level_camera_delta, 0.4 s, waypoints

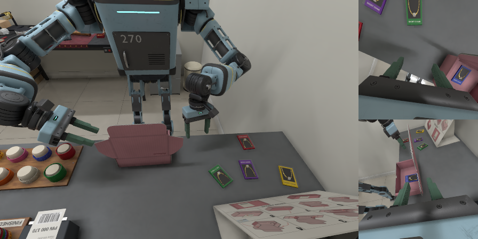R -266 409 337, 81 58 6, 9 -1 -100, 44. L 92 502 445, 7 98 -20, -94 0 -34, 73. Base. Camera 1374, 2 69 72, 100 -3 0

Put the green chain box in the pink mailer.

R500500500 L570503429500478500500 B500500500
